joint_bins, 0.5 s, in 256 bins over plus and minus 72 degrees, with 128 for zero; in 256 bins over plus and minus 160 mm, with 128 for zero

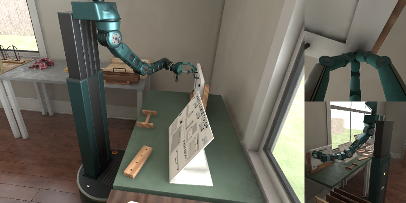R joints -71 41 52 -84 -98 6, 490 468 242, 97 22 0, -22 96 17, 3, tips 0 -10 152, 9 5 152, -8 4 152. Torso joints 656. Base. Camera 688 -969 712, -30 83 -47, 94 35 2

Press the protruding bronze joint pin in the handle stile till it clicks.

130 131 122 129 130 131 9 128 127 129 128 128 128 126 129 128 128 128 128 128
